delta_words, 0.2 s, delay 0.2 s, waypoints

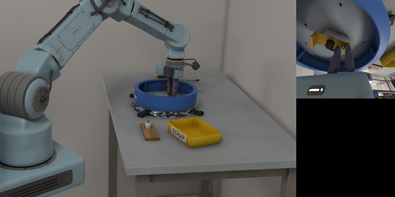R 110 545 1681, -1 100 -1, 70 0 -71, 13. Camera 609, 1 32 95, 100 -3 0

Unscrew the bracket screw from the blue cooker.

R right 1 tipaway 0 close 12
